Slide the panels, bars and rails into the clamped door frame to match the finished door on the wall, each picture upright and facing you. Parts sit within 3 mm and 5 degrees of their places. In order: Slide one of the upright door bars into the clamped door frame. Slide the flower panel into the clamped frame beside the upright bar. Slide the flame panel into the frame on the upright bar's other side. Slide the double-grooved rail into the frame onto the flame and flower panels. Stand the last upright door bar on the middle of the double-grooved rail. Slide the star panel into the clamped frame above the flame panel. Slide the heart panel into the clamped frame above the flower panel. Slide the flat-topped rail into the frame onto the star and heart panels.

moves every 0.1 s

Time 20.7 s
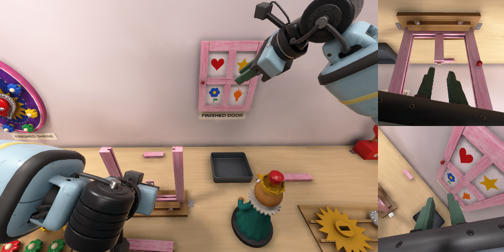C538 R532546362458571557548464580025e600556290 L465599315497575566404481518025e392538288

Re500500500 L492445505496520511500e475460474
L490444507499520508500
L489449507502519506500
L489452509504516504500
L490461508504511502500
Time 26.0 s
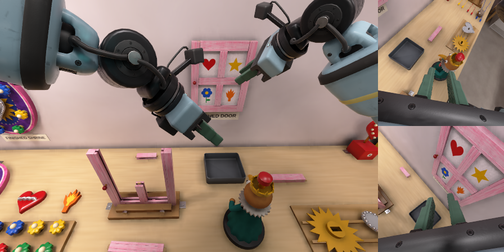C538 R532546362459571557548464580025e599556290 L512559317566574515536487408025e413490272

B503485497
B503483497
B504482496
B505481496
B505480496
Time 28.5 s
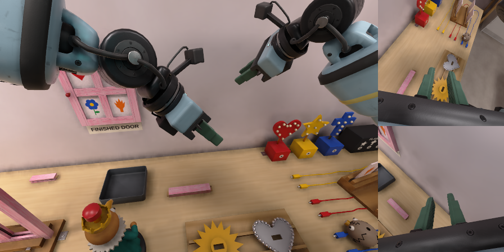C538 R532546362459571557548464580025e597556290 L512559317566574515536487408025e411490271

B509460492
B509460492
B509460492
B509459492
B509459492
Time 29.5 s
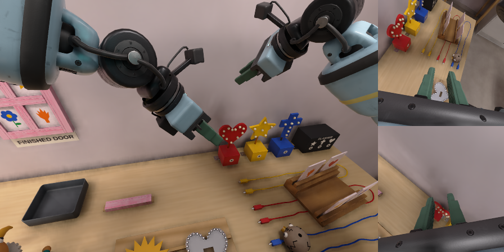C538 R532546362459571557548464580025e600556290 L512559317566574515536487408025e414490272

B509460492
B509460493
B509460492
B508460492
B508461492
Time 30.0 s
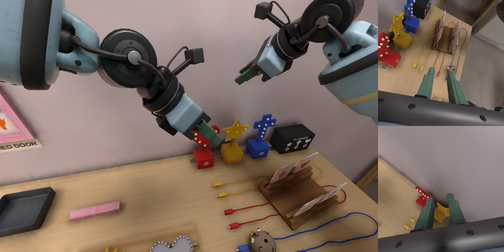C538 R532546362459571557548464580025e597556290 L512559317566574515536487408025e411490271

B508462492
B508462492
B508462493
B508463493
B508464493
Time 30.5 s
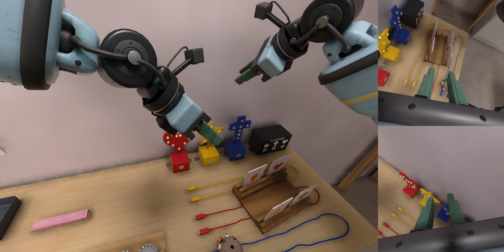C538 R532546362458571557548464580025e597556290 L512559317566574515536487408025e411490271

B508465493
B508466493
B507467493
B507468493
B507468494
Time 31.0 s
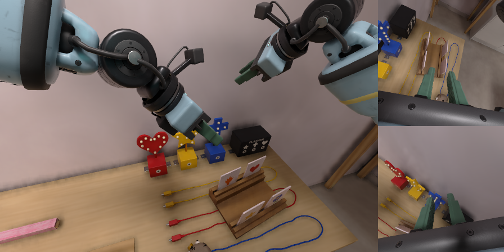C538 R532546362458571557548464580025e598556290 L512559317566574515536487408025e412490271

B507469494
B507470494
B506472494
B506473495
B506474495
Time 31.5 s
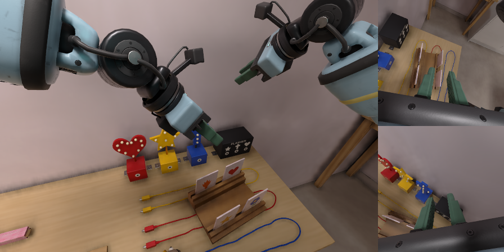C538 R532546362458571557548464580025e598556290 L512559317566574515536487408025e412490271

B505475495
B505476495
B505477495
B505479496
B504480496
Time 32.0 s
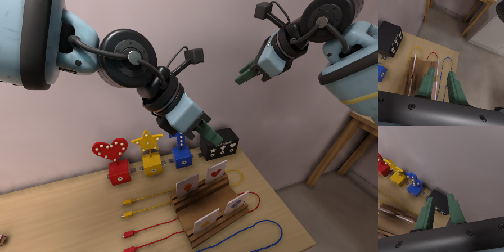C538 R532546362458571557548464580025e598556290 L512559317566574515536487408025e412490271

B504482496
B504483497
B504484497
B503486497
B502488497
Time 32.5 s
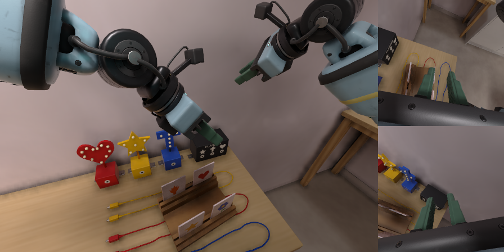C538 R532546362458571557548464580025e599556290 L512559317566574515536487408025e413490271

B502489498
B502490498
B502492499
B502494499
B501495499
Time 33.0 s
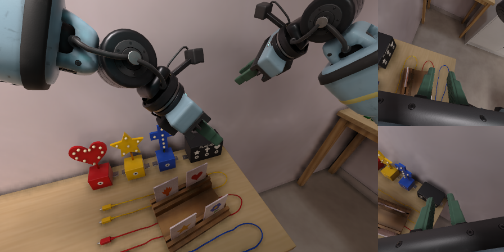C538 R532546362458571557548464580025e599556290 L512559317566574515536487408025e413490272

B501496499
hold
hold
hold
hold
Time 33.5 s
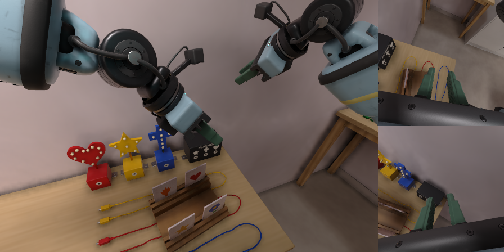C538 R532546362459571557548464580025e600556290 L512559317566574515536487408025e414490272

hold
hold
hold
Le493508506
Le488514510
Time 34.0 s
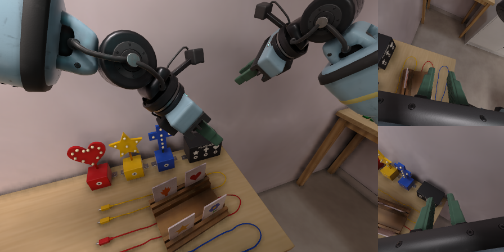C538 R532546362458571557548464580025e600556291 L512559317566574515536487408025e413492273

Le488516510
Le489517510
Le489519511
Le489520512
L500500501501500500500e489522512
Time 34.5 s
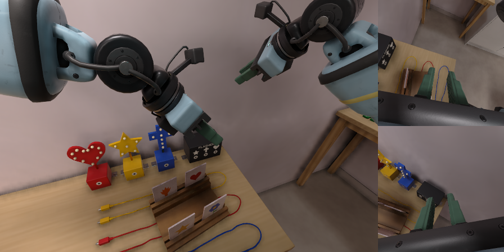C538 R532546362458571557548464580025e600556290 L512559317566574515536487408025e406501279

Le490525513
L500500500e492521510
Le496509504
L500500500
hold
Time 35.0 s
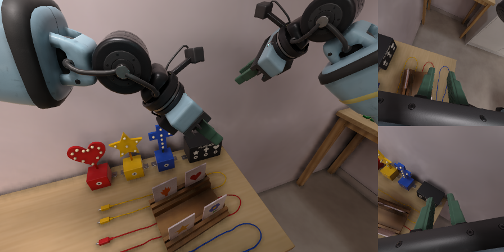C538 R532546362459571557548464580025e600556290 L512559317566574515536487407025e403509283

hold
L501502500
L501511500500501504500
L502523500500503509500
L504535501500504514500
